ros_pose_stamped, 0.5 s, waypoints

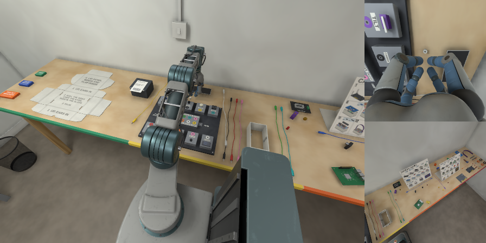R 100 -695 59, 0 0 -100, -71 -71 0, 21, tips 0 -20 157, 20 0 157, 0 20 157, -19 0 157. Base. Head -74 50. Camera -39 89 720, 17 -61 -77, -96 -27 0
pose: {position: {x: 0.0995, y: -0.6946, z: 0.0589}, orientation: {x: 0.924, y: -0.383, z: -0.001, w: 0.000}}
gripper: {position: 0.0206}
thumb: {thumb_x: 0.0000, thumb_y: -0.0200, thumb_z: 0.1572}
index: {index_x: 0.0199, index_y: 0.0000, index_z: 0.1571}
middle: {middle_x: 0.0000, middle_y: 0.0196, middle_z: 0.1573}
ring: {ring_x: -0.0194, ring_y: 0.0000, ring_z: 0.1574}
base: {forward: 0.0000, left: 0.0000, turn_left: 0.000}
head: {pan: -1.299, tilt: 0.878}

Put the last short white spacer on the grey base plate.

pose: {position: {x: 0.1229, y: -0.6945, z: 0.0354}, orientation: {x: 0.924, y: -0.383, z: 0.002, w: -0.003}}
gripper: {position: 0.0209}
thumb: {thumb_x: 0.0000, thumb_y: -0.0197, thumb_z: 0.1572}
index: {index_x: 0.0200, index_y: 0.0000, index_z: 0.1571}
middle: {middle_x: 0.0000, middle_y: 0.0199, middle_z: 0.1574}
ring: {ring_x: -0.0195, ring_y: 0.0000, ring_z: 0.1574}
